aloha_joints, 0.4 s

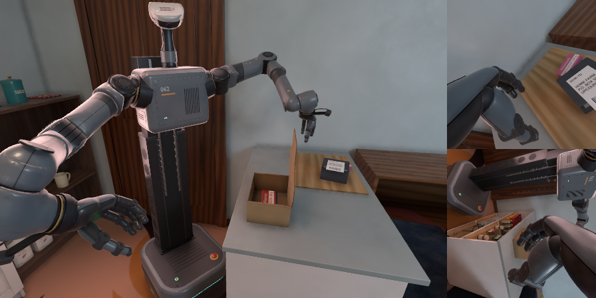R joints 44 57 -15 59 112 -116 -148, 576 -376 244, 35 56 -75, -85 53 0, 45, tips 17 16 123, 26 78 124, 6 78 124, -15 78 121. L joints 61 106 -82 124 74 -98 148, 392 519 224, -7 1 -100, 43 -90 -4, 70, tips 17 -3 124, 28 -90 125, 6 -90 125, -16 -90 121. Torso joints 654. Base. Camera 1007 -453 597, -74 56 -37, 61 79 -1
[1.065, 1.849, -1.436, 2.156, 1.296, -1.719, 2.589, 0.73, 0.017, -0.003, 0.124, 0.028, -0.090, 0.125, 0.006, -0.090, 0.125, -0.016, -0.090, 0.121, 0.774, 0.993, -0.263, 1.022, 1.955, -2.020, -2.588, 0.47, 0.017, 0.016, 0.123, 0.026, 0.078, 0.124, 0.006, 0.078, 0.124, -0.015, 0.078, 0.121, 0.654, 0.000, 0.000, 0.000]

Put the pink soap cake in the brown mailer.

[0.958, 1.711, -1.466, 1.719, 1.235, -1.516, 2.585, 0.73, 0.017, -0.004, 0.124, 0.027, -0.090, 0.125, 0.006, -0.090, 0.125, -0.017, -0.090, 0.121, 0.773, 0.993, -0.263, 1.022, 1.955, -2.020, -2.588, 0.47, 0.017, 0.016, 0.123, 0.026, 0.078, 0.124, 0.006, 0.079, 0.124, -0.016, 0.078, 0.121, 0.654, 0.000, 0.000, 0.000]
